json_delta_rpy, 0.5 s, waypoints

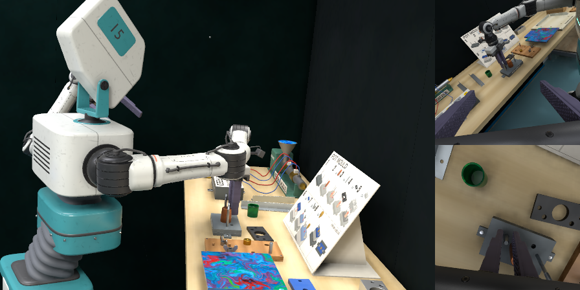R 552 -43 952, 1 0 -100, -27 -96 0, 18. L 314 341 1199, 42 -77 -48, -91 -35 -22, 128. Base. Camera -412 -1364 1493, 54 82 -19, 84 -54 8

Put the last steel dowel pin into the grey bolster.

{"right": {"position": {"x": -1.6, "y": -0.9, "z": 68.2}, "rotation": {"roll": -0.1, "pitch": 0.0, "yaw": -0.2}, "grip": 0.11}, "left": {"position": {"x": 0.1, "y": 0.0, "z": -0.4}}, "base": {"forward": 0.1, "left": 0.0, "turn_left": 0.0}}
